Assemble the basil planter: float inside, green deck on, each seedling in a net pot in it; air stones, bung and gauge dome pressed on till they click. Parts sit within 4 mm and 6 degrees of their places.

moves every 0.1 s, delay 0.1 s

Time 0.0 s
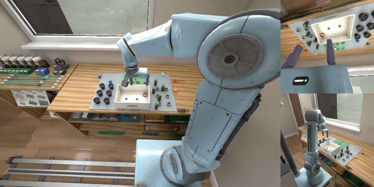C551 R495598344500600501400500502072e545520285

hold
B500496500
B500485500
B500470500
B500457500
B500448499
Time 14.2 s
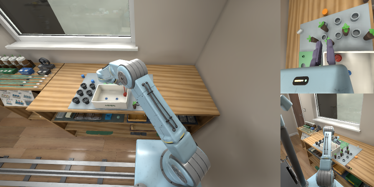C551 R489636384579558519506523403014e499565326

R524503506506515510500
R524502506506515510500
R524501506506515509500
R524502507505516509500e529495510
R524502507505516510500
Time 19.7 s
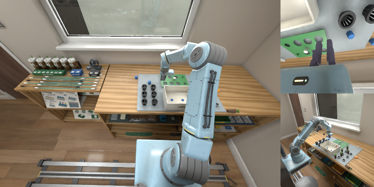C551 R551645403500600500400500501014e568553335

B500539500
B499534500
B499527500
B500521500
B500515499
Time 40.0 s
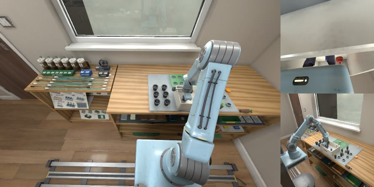C551 R596666373514599500500500600026e574549331

R500500500
R500499500
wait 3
R500499500500500500510
R500500501
R500500502
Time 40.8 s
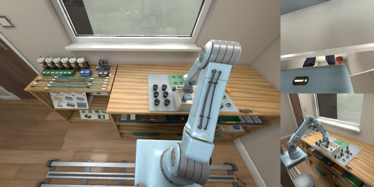C551 R596666373514599500500500600030e573548330

R500500502
R500495501
R500489501
R500478501
R501469504500499500500e501484483
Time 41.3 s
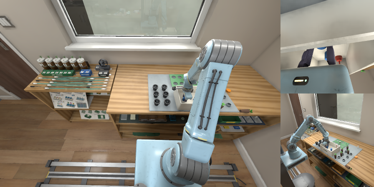C551 R596664373513599500500500600037e573547329

R502463514500495500500
R505464527500490500500
R506474539500486500500
R508487545500484500500
R508495550500482500500
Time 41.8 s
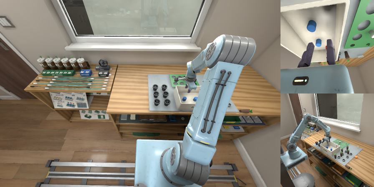C551 R598646384514599502487500599037e575543324

R508497550500482500500
R508497550501482500500
R509498550501482500500
R509503548501483500500
R508509546501484500500
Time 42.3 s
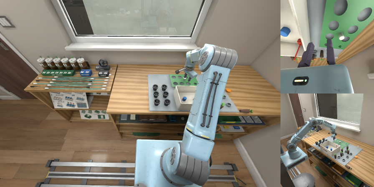C551 R602644411512599506454500589037e580558337

R506518536500487500500
R504525525500491500500
R502526515501495500500
R501522507
R500514502
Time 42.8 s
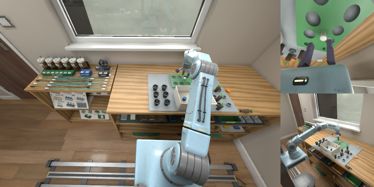C551 R605653428510599508437500577037e583580348

R499508500
R499504500
hold
hold
hold
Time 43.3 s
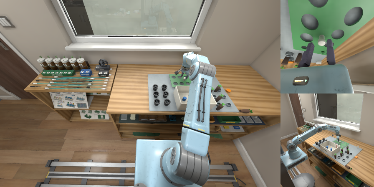C551 R605658429511599509436500577037e583582349

hold
R504501501500499500500
R508503503
R511509504
R510514503
R507516501
R503514500
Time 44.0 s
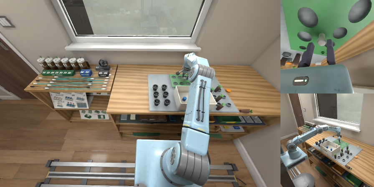C551 R609661430510599509436500577037e584588350

R501510499
R501506499
hold
R500501500
R500500500500500500478
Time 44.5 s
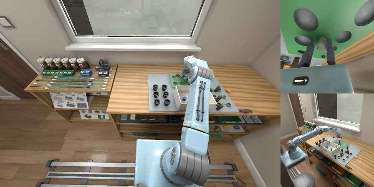C551 R610666430510599509436500577037e585590351

hold
hold
hold
hold
hold
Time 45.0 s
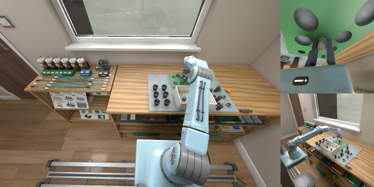C551 R610666430510599509436500577023e585590351

hold
hold
R499495500
R499487500
R500474500
R501463499e501482494
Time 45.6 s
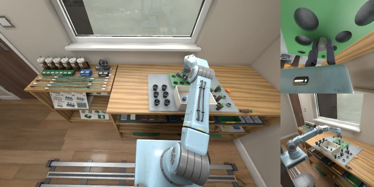C551 R610662430510599509436500577023e585589350

R500454495e501473490
R500450488e499464485
R499455476e500453477
R500463465
R500473456
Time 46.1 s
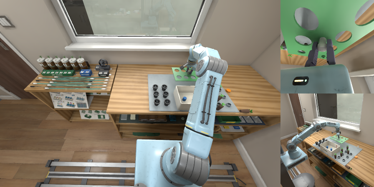C551 R610639422511599509436500577023e585571343

R499483452
R500489449
R500491446
R499492447
R499492448
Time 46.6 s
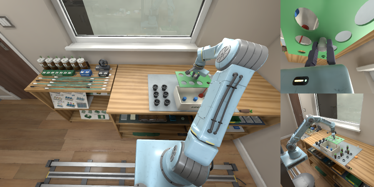C551 R610631395510599509436500577023e585546323

R500492451
R500494458
R500502470e499488480
R500509481e502496490
R500510491e502500498
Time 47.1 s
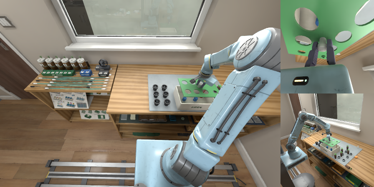C551 R610630373510599509436500577023e583533306

R500506497
R500503499
hold
R500500500500500499500
hold
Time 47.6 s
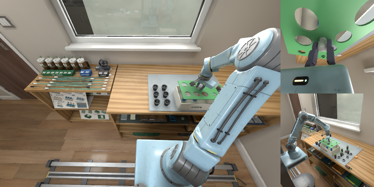C551 R610633372510599509436500577023e584533305

hold
hold
R500503499
R499508499
R499513500
R500516500
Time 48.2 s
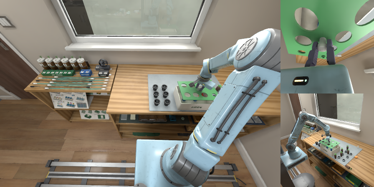C551 R609635371511599509436500577023e584533306

R500517500
R500516499
R500514499
R500512500
R500508500
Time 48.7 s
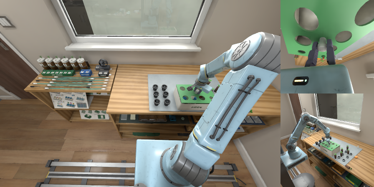C551 R610644371511599509436500577023e586537311

R500504500
R500502500
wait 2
R500501500500500500510
R500500501
R499500501
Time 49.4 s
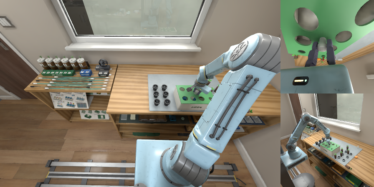C551 R610646371511599509436500577024e586538312

R499499501
R499494501
R499487501
R494478499499498500500
R486473497499496501531
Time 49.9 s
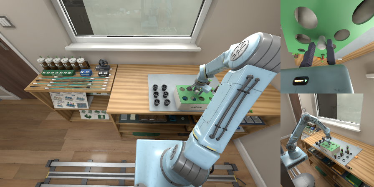C551 R609643372511599509436500577033e585537311

R468485494498492501500
R454503491497488502500
R446511490497487502500
R446511489497487502500e487497501
R446511490497486503500
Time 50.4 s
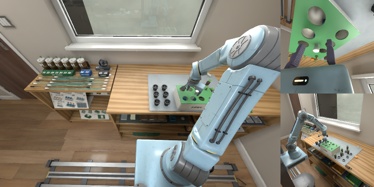C551 R590639368507600507424501565064e577532307

R447512490497486503500
R447511489497487502500
R448512489497487502500
R456517491497488502500
R466523493498491502500
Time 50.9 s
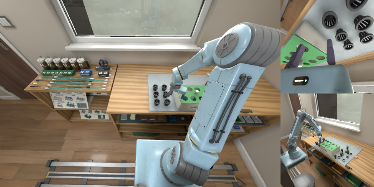C551 R561645362502600502410501543064e569531310

R479524496499495501500
R490521498499498501500
R497515499
R499508500500500500500
R500503500
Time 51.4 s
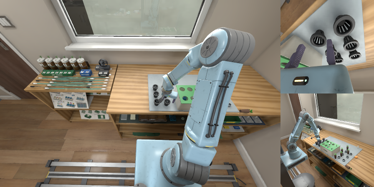C551 R551656360500600500406500535064e565537319

R500501500
hold
hold
hold
R502503503
R504506505
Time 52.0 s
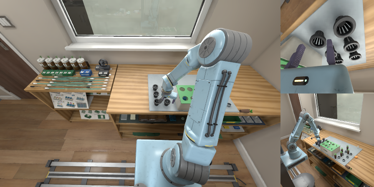C551 R551657360500600500406500535064e564537320

R505509505
R504511502
R502509501
R501506500
R501503500
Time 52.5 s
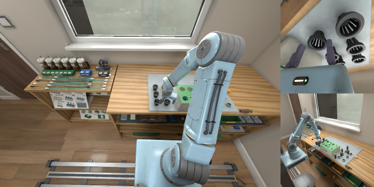C551 R552662362500600500406500535064e565540323

hold
hold
R500500500500500500478
hold
hold
hold
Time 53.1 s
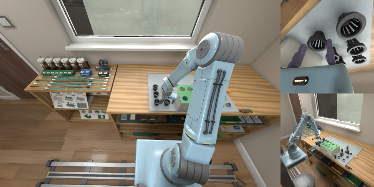C551 R553663362500600500406500535053e565541324

hold
hold
hold
R500500500500500500495
hold
hold
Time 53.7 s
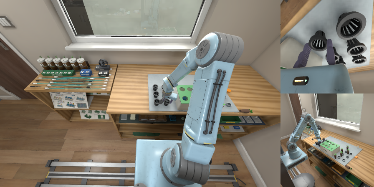C551 R553663362500600500406500535045e565541324

hold
hold
R500495500
R500488500
R501478500
R502470501
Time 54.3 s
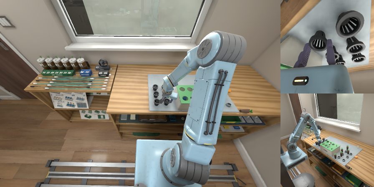C551 R553660362500600500406500535045e565539322

R508461503500499500500
R515457505500498501500
R526461508500497501500e517487475
R535468511500497500500e519493482
R542478514500497500500
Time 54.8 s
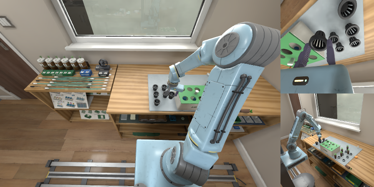C551 R559640364500600500405500532045e570531308

R544485514500496500500
R546489515500496500500
R547490515500496500500
R548490515500497500500
R548491515500497500500
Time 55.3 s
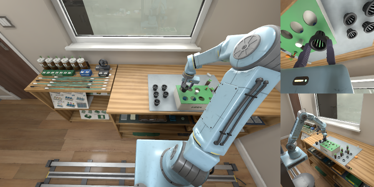C551 R584631372500600500403500525045e581532306

R547491515501496500500
R545493515501496500500
R538502512500497500500
R530511510500498499500
R518516506
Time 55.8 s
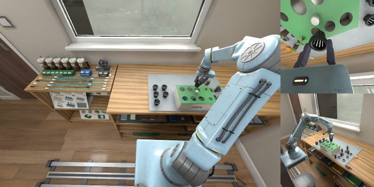C551 R608627380499600500402499519045e592539309

R508516502500499500500
R503512501
R501507500
Re504502499
R500501500
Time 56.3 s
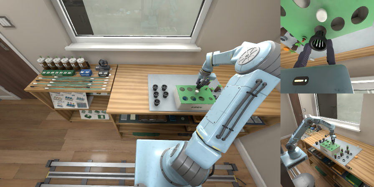C551 R613634381500600500402500517045e596543313

hold
hold
hold
hold
R500505500
R500512499
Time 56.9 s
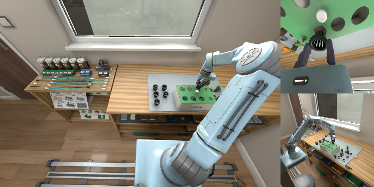C551 R613635381500600500402500517045e597544312

R500520499
R500524500
R500521500
R500517500
R501511500
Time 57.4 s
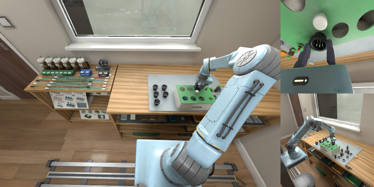C551 R613645381500600500402500517045e599548316

R500507500
R500503500
hold
hold
R500501500500500500513
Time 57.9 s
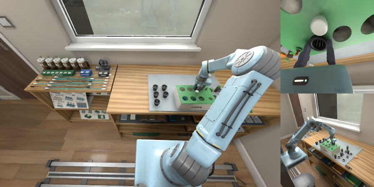C551 R614648381500600500402500517045e600549317

R499500500
R498499501
R498498501
R499494500
R497489500500500501506
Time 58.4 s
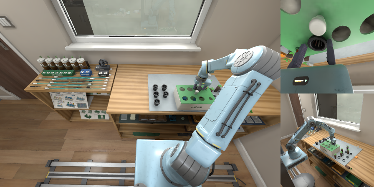C551 R613648382500600500402500517058e599549317

R487484499500499500500
R475483499500498500500
R461489498500497500500
R451498497500496500500
R445502496500495500500
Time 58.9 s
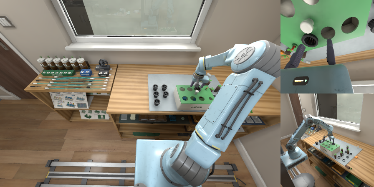C551 R600641381500600500401500514064e590542315

R445501496500495500500e478492503
R445501497500496500500e478494504
R445502497500496500500e477495505
R446505497500496500500
R448508497500496500500
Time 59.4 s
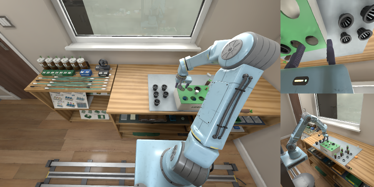C551 R573641379500600500400500507064e580539317

R457518497500496500500
R468527498500497500500
R481529499
R492524499
R498516499
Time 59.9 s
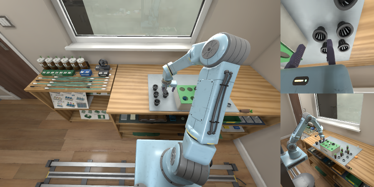C551 R551653378500600500400500501064e570543326

R499509500
R500504500
hold
hold
hold
hold
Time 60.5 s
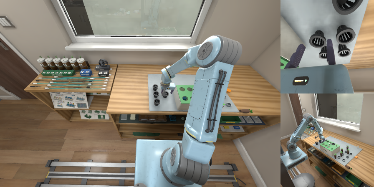C551 R551657378500600500400500501064e569545327

R501503503
R502506506500499500500
R503509506
R503511504
R502510502
R501506501
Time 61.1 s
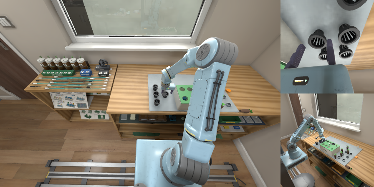C551 R552661380500600500400500500064e570548331

hold
hold
R500500499500500500478
hold
hold
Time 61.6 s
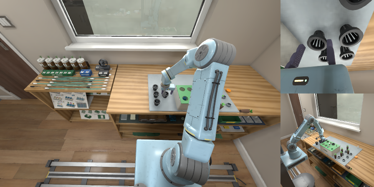C551 R552662380500600500400500500063e570549331

hold
hold
hold
hold
R500501500500500500494
hold
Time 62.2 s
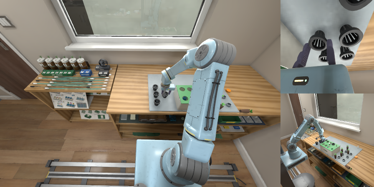C551 R552662380500600500400500500047e570548331

hold
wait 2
R500496500
R500490500
R501479500
R502470501
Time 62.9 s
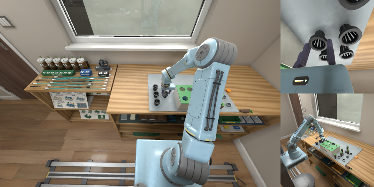C551 R552660380500600500400500500046e570547330

R507462501
R514458501e511482476
R524460500e515485477
R533466500e515488479
R538474501e515493483
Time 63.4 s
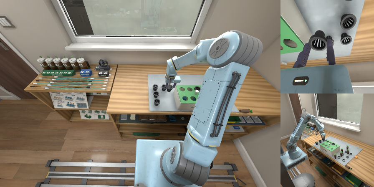C551 R559640380501600500400501500046e574538318

R541482501e516497487
R540488502e516499491
R534493501e514501495
R523502500e510503499
R514509500500500500500e507505503
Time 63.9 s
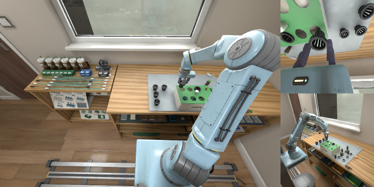C551 R580631381500600500400500500046e583536312

R506509501
R502506500
R500503500
hold
hold
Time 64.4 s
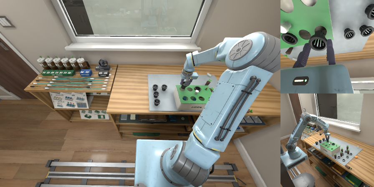C551 R583634381500600500400500500046e585538313

R500500500
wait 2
R500505500
R500512500
R500520500
R500524500
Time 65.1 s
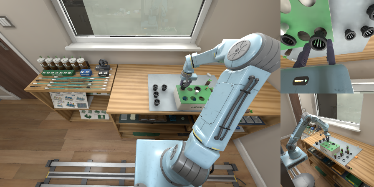C551 R583638381500600500400500500046e585539314

R500522500
R500516500
R500511500
R500507500
hold
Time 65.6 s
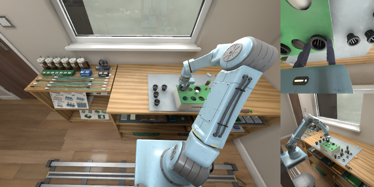C551 R583647381500600500400500500046e587543319

R500501499
hold
hold
R500500500500500500512
R499500501
R498500501
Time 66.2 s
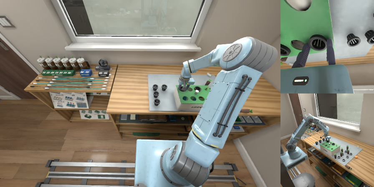C551 R583647381500600500400500500053e587543319

R498499500
R499495500
R498490501500499500506
R491484505500497500500
R480482509500494500500
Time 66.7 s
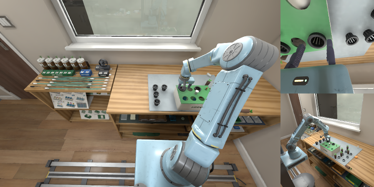C551 R582644381500600500400500499064e586542318

R467490516500490500500
R458500520500486500500
R455508522500485500500
R457513521500486500500
R465521517500489500500
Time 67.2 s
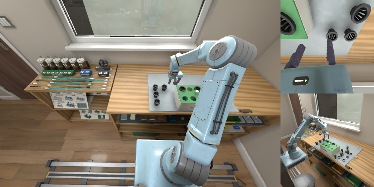C551 R562643391500600500403500477064e578544324

R475528512500492501500e495521522
R487527506500495501500
R495523502
R498515500
R500508500
